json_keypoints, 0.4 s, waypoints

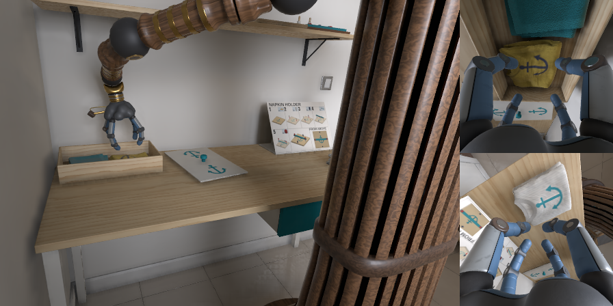R 465 -488 259, 0 14 -99, -35 93 13, 41, tips 0 -30 179, 30 0 179, 0 30 179, -29 0 179. L 756 556 113, 1 -16 -99, 65 75 -12, 107, tips 0 64 178, 63 0 179, 0 -63 179, -63 0 179. Base. Camera -528 668 498, 85 -41 -32, -41 -91 7
{"right": {"points": [464.6, -504.3, 377.7, 475.4, -515.7, 254.9, 454.1, -459.4, 262.8], "thumb": [0.0, -30.2, 178.6], "index": [30.0, 0.3, 178.6], "middle": [-0.2, 30.2, 178.7], "ring": [-29.5, -0.4, 179.1]}, "left": {"points": [755.1, 575.3, 231.5, 796.7, 604.1, 105.6, 714.9, 508.6, 120.4], "thumb": [0.0, 63.7, 178.4], "index": [62.7, 0.0, 178.8], "middle": [0.1, -62.5, 178.8], "ring": [-63.3, -0.2, 178.7]}, "base": [0.0, 0.0, 0.000]}

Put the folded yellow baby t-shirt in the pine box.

{"right": {"points": [464.8, -504.6, 377.4, 475.6, -515.9, 254.6, 454.3, -459.5, 262.6], "thumb": [0.0, -30.0, 178.6], "index": [30.8, -0.4, 179.0], "middle": [-0.2, 30.3, 178.9], "ring": [-29.8, -0.4, 179.2]}, "left": {"points": [757.2, 590.3, 180.5, 799.1, 616.0, 53.4, 716.3, 518.6, 72.1], "thumb": [0.0, 64.5, 178.5], "index": [64.4, 0.0, 179.0], "middle": [0.1, -64.3, 179.0], "ring": [-65.3, -0.2, 178.9]}, "base": [-0.1, -0.1, 0.000]}
